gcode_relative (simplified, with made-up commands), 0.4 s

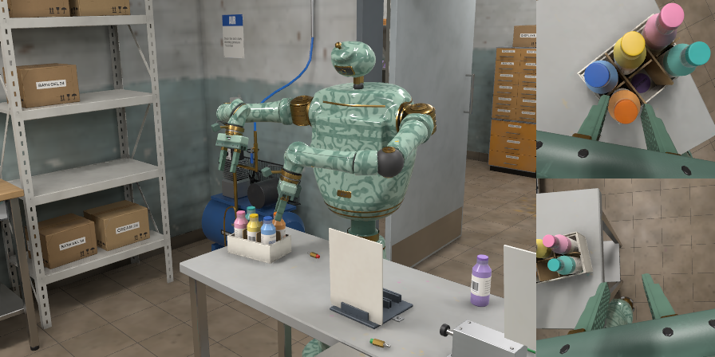R 429 -318 242, 35 0 -94, 1 -100 0, 44. L 491 -49 134, 21 -24 -95, -76 -65 -1, 44. Base. Camera 1972 1072 765, -76 -59 -26, -61 79 -3

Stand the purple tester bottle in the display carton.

T2 G91 G1 X0.0 Y9.2 Z37.0 A0.0 B0.1 C1.0 S43.6
